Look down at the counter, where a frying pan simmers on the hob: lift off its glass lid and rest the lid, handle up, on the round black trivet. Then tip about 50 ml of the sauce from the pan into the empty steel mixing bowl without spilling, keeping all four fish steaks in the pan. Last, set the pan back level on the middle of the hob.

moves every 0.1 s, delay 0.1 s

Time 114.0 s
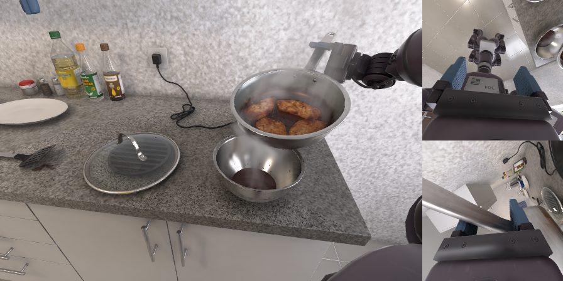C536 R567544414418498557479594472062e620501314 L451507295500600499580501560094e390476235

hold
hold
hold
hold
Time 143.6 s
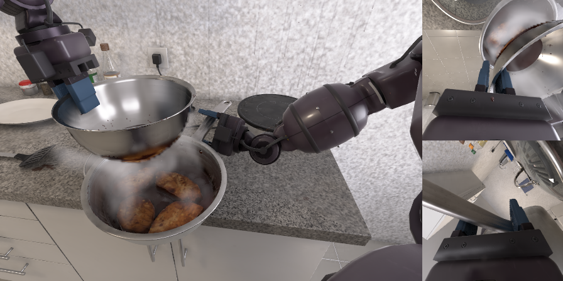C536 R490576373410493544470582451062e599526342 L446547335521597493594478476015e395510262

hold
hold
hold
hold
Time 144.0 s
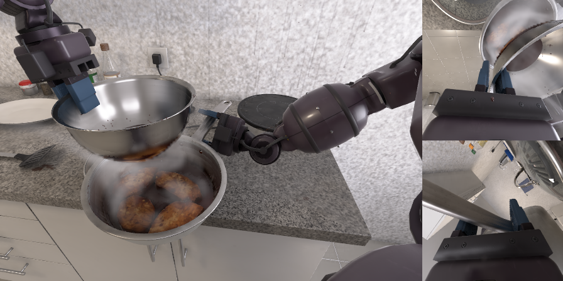C536 R490576373410493544470582451062e599526342 L446547335521597493594478476015e395510262

hold
hold
hold
hold
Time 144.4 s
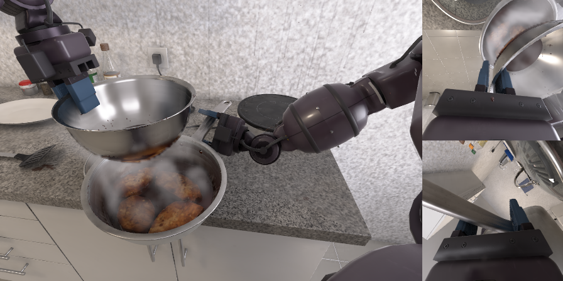C536 R490576373410493544470582451062e599526342 L446547335521597493594478476015e395510262

hold
hold
L500498499500500500500
L499497499500500502500
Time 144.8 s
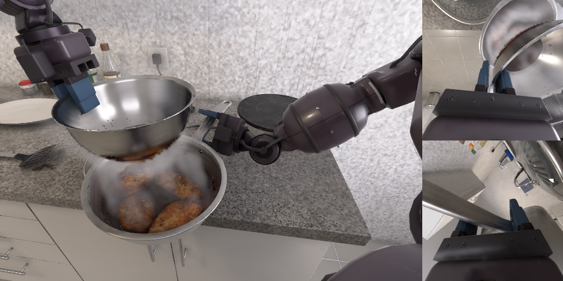C536 R490576373410493544470582451062e599526342 L446547335521597493594478476015e395510262

L498495499501500504500
L497493500502500505500
L496492500502500507500
L495491500502500509500
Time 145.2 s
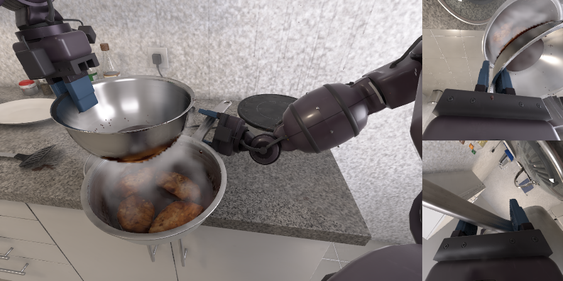C536 R490576373410493544470582451062e599526342 L445545335515599494596484476015e395508262

L496491500503500510500
L497491500503500511500
L498491499503500511500
L499491499503500510500
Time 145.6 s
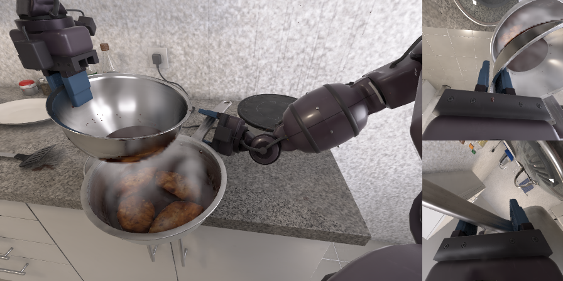C536 R490576373410493544470582451062e599526342 L443543336500600498597500476015e398502262

L499492499503500510500
L500493499502500510500
L501493499502500511500
L502493499503500511500
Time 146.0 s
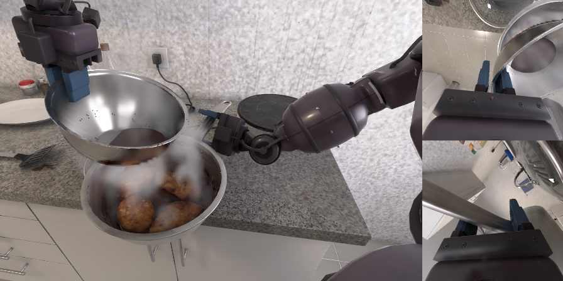C536 R490576373410493544470582451062e599526342 L442540336484599502596516476015e401497262

L502493498503500511500
L503493498503500510500
L505492498503500510500
L505492498503500510500
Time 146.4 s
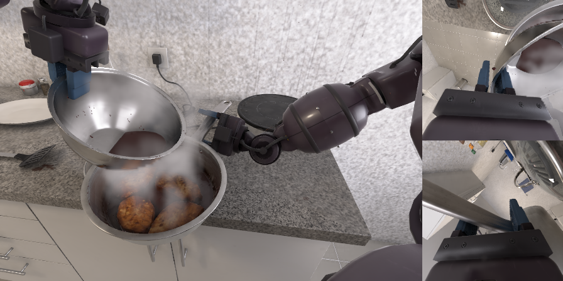C536 R490576373410493544470582451062e599526342 L442538336468594506592533477015e405493263

L505492497502500509500
L505493497502500508500
L505493498502500507500
L506494498502500507500
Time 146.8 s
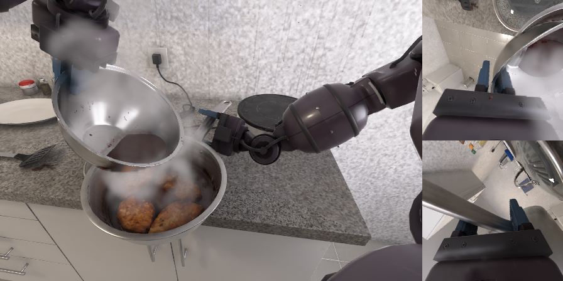C536 R490576373410493544470582451062e599526342 L444536335455589510586546479015e410489264

L505494498502500506500
L505495497502500506500
L505495497501500506500
L505495498501500506500
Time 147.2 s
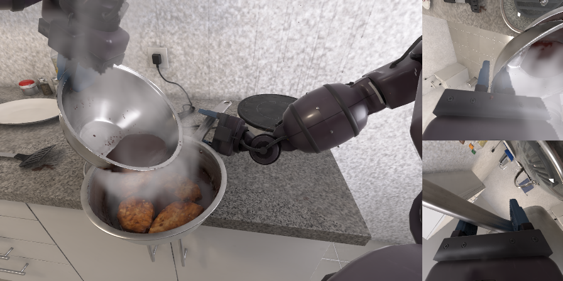C536 R490576373410493544470582451062e599526342 L446534335446583512581555480015e413486264

L505495499501500504500e510490499
L503496498501500502500e509489498
Le506492498
hold
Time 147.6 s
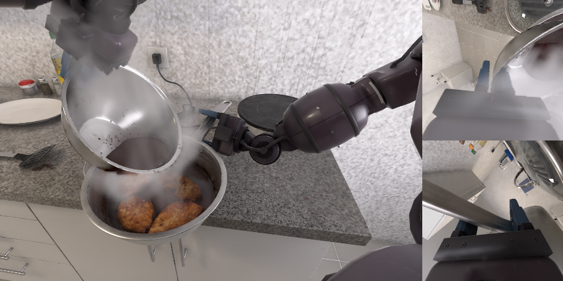C536 R490576373410493544470582451062e599526342 L447533334440579513577561481015e417483264

R500497499491500505500
L501500499500500500500
hold
hold
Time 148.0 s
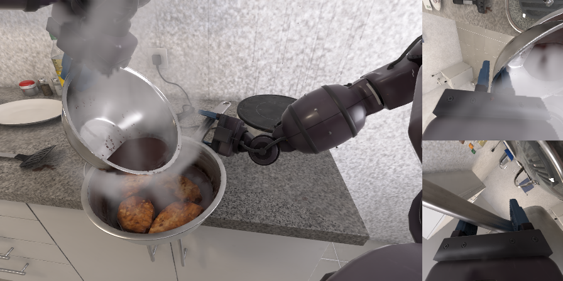C536 R490577374410493543470581451062e598526343 L447534335440579513577561481015e417483264

hold
L500498499
L501498499500500500500
hold
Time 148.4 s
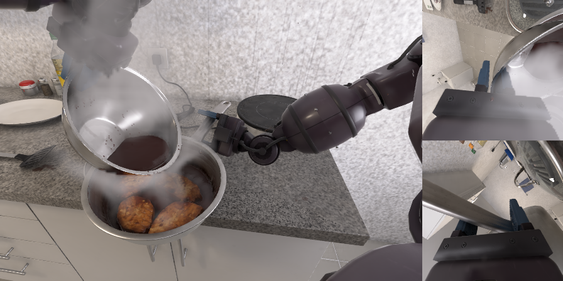C536 R490576374410493544469582451062e598526343 L447534335440579514576562481015e417483265

L503497498500500501500
L503497498501500502500
L504497498501500502500
L504497498501500502500
